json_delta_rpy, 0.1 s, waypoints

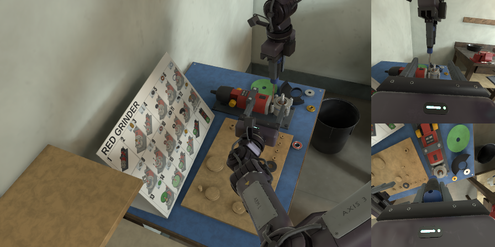R 421 -175 223, -5 2 -100, -26 -96 0, 33. L 412 -54 192, 0 -100 1, -100 0 0, 75. Base. Camera 268 607 898, 36 -55 -75, -90 -43 -12

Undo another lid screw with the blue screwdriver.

{"right": {"position": {"x": -0.1, "y": -0.4, "z": -3.6}, "rotation": {"roll": 0.4, "pitch": -0.2, "yaw": 54.7}, "grip": 0.00}, "left": {"position": {"x": 0.8, "y": -0.3, "z": -0.3}, "rotation": {"roll": 0.4, "pitch": 0.1, "yaw": -0.1}}, "base": {"forward": 0.9, "left": 0.0, "turn_left": 0.0}}
